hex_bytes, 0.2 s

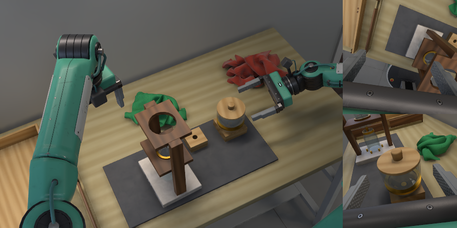R 172 1060 845, -93 26 -26, -26 1 96, 107. L -227 822 640, 0 100 0, 81 0 58, 110. Camera 1179, -5 79 61, 100 6 0

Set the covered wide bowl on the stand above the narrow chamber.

7F180385D8008008000728007FF800800800800000
